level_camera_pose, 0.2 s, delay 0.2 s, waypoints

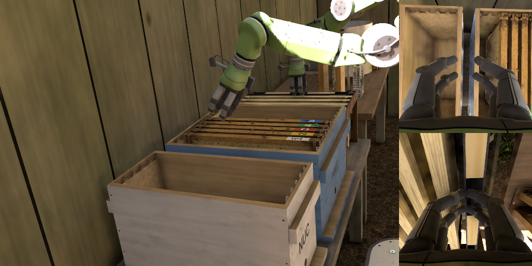R 387 510 1810, 0 100 0, 46 0 89, 0, tips 18 -6 146, 18 7 146, -18 7 146, -18 -6 146. L 18 339 1126, -44 87 23, 46 0 89, 30, tips 18 23 147, 18 -23 146, -18 -23 147, -18 23 146. Base. Camera 1276, -5 33 94, 99 13 0
R597628703500600500546500589000t500500500i500500500m500500500r500500500 L505585532456587523546500589030t500500500i500500500m500500500r500500500 B500500500

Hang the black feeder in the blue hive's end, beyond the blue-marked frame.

R597622703499600500546500589000t500528482i500462472m500462473r500538472 L505585531456587523546500589030r500499500 B500499500
